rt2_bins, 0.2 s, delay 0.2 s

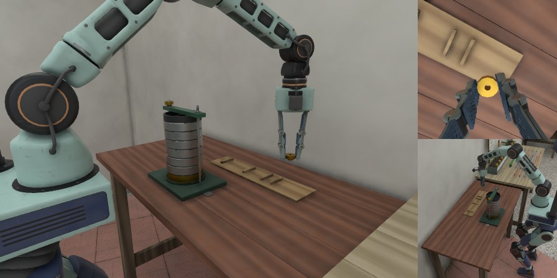R 599 -140 130, 1 -1 -100, 67 -74 1, 28. Base. Camera -24 -561 373, 59 76 -27, 79 -62 -2

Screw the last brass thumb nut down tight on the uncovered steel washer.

0 117 137 141 128 127 156 252 128 128 128
